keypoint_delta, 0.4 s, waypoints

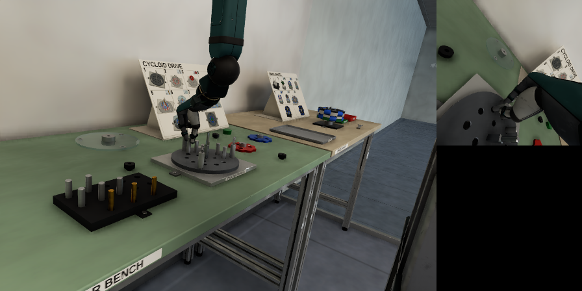R -58 225 839, 9 98 15, -73 -4 68, 2, tips 16 34 124, 16 57 125, 7 44 66. Base. Camera 297, 3 27 96, 99 -12 0

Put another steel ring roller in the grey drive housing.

R500506502496501502503501496t501504499i501496499m500500500
